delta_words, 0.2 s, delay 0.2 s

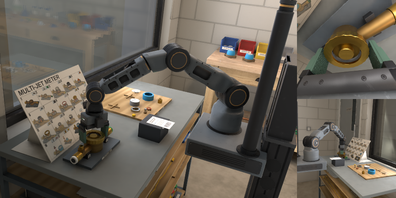R -164 617 1044, 0 100 0, 75 0 66, 89. Base. Camera 694, 4 38 92, 100 -10 0

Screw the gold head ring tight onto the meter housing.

R right 0 cw 51 close 5 B500500500
